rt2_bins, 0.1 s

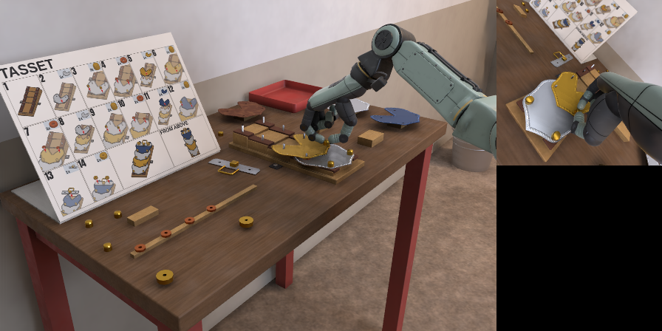R 581 -16 835, 0 0 -100, 87 49 0, 1, tips 22 41 128, 25 67 131, 8 54 76, -13 51 67. Base. Camera -92 782 1277, 69 -58 -43, -65 -76 -1

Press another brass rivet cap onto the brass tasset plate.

0 128 128 126 128 128 128 255 128 128 128 128 128 128 128 128 128 128 128 128 128 128 128
